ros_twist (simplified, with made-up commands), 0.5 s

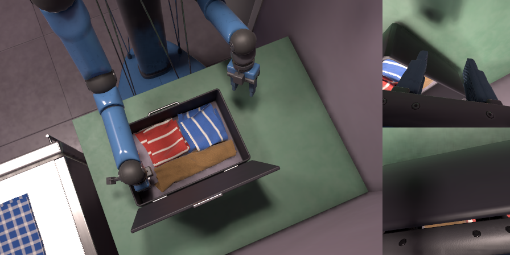R 505 -219 40, 0 3 -100, -100 -2 0, 63. L 362 219 172, 34 1 -94, 71 65 26, 54. Base. Camera 672 -101 1339, -21 8 -97, 37 93 0

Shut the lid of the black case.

right_twist: {linear: {x: -0.001, y: 0.003, z: 0.107}, angular: {x: 0.00, y: 0.00, z: 0.00}}
right_gripper: {position: 0.059}
left_twist: {linear: {x: 0.000, y: 0.000, z: 0.000}, angular: {x: 0.00, y: 0.00, z: 0.00}}
left_gripper: {position: 0.054}
cmd_vel: {linear: {x: 0.000, y: 0.000}, angular: {z: 0.000}}
